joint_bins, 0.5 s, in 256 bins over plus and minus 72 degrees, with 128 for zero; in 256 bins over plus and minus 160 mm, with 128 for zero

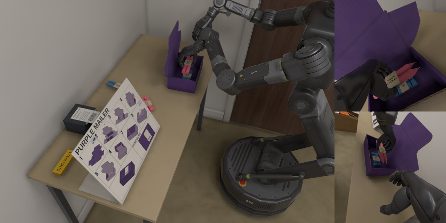R joints 54 27 -32 64 70 -80 -49, 590 -210 913, 0 0 -100, 44 90 0, 76, tips 15 1 124, 21 92 125, 4 92 125, -13 93 121, -28 94 107. L joints 53 6 -55 76 11 -87 62, 582 25 879, -1 1 -100, -97 -23 0, 36, tips 15 -19 124, 21 -70 125, 4 -71 125, -12 -70 122, -28 -67 109. Torso joints 329. Base. Camera 92 1179 1769, 33 -62 -71, -88 -48 1

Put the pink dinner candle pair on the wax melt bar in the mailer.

128 128 128 128 128 128 128 201 128 128 128 128 128 128 128 128 128 128 128 128 128 128 128 122 126 125 117 123 140 131 56 128 128 127 128 128 128 128 128 128 128 128 128 128 128 128 128 128 128 128
